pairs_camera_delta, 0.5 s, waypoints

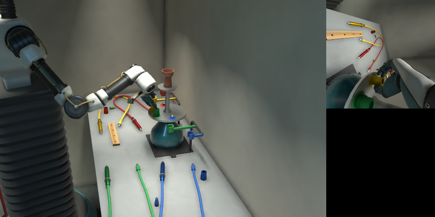R -52 -18 1624, 45 63 63, -53 -38 76, 28, tips 15 25 125, 24 68 125, 6 68 125, -10 40 66, -21 39 60. Base. Camera 922, 1 -90 -44

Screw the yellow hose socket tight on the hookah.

position x=+0 y=-2 z=+0 rotation rx=+0.3 ry=-2.6 rz=-1.2 thumb thumb_x=+0 thumb_y=+0 thumb_z=+0 index index_x=+0 index_y=+0 index_z=+0 middle middle_x=+1 middle_y=+0 middle_z=+0 little little_x=+0 little_y=+0 little_z=+0 | base forward=+0 left=+0 turn_left=+0.0
